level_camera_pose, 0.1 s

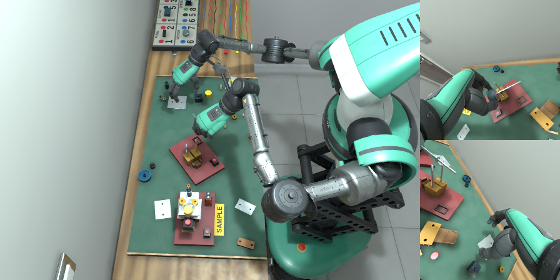R -94 1034 918, 0 100 0, -88 0 -48, 63, tips 15 8 125, 24 86 125, 6 85 125, -10 40 66, -22 39 59. L -22 966 706, -10 98 18, 87 0 50, 15, tips 15 -26 124, 15 -67 125, 7 -45 63, -10 -43 56, -22 -42 51. Base. Camera 1157, 0 82 57, 100 0 0
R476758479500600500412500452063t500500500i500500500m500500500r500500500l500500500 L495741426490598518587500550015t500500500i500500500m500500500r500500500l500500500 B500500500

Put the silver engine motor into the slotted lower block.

L489748420488598517584501555000t501485497i502515496l501501500
